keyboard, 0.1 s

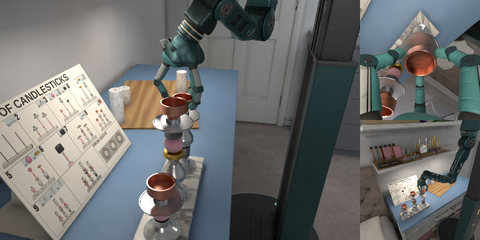R 11 295 709, 1 100 0, 100 -1 4, 62, tips 0 -39 152, 34 20 152, -34 20 152. Base. Camera 1285, 0 45 89, 100 -1 0

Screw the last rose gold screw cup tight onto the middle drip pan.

> a1 r1 q5 x5 thumb 0 -4 2 index 5 3 2 middle -5 3 1
